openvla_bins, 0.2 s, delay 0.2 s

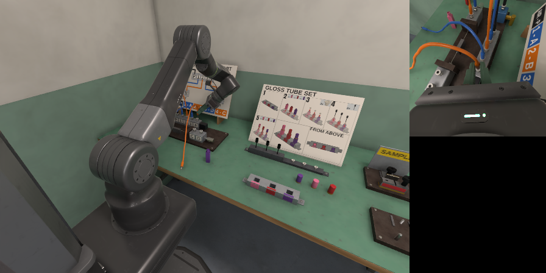R -30 -142 1040, -73 53 44, 11 -54 83, 10. Base. Camera 562, -2 -84 -54

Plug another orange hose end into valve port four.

128 128 128 128 128 128 0 128 128 128
